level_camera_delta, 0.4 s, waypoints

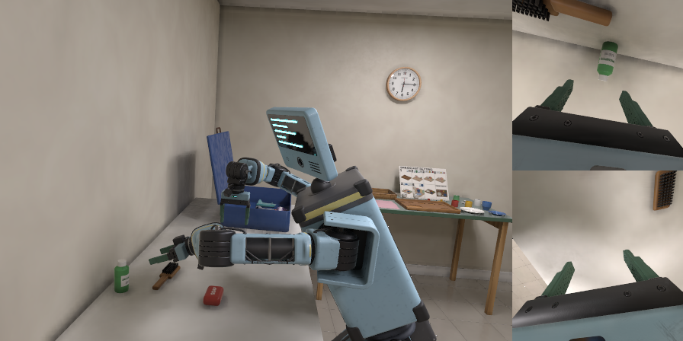R -62 443 1442, 0 100 0, -99 0 12, 90. L -315 525 1230, -92 38 13, -14 0 -99, 85. Base. Camera 662, 1 16 99, 100 -6 0

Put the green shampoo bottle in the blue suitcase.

R500500500 L401578492500500500500 B500500500
